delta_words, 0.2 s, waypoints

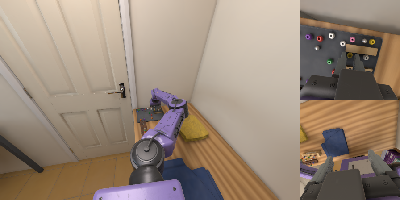R 299 139 -11, 0 100 0, 10 0 -99, 94. L 42 605 763, -3 97 22, 99 0 15, 22. Base. Head 84 33. Camera 636, 0 55 84, 100 0 0

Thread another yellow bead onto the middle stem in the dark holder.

R right 0 L down 9 tipaway 0 B500500500
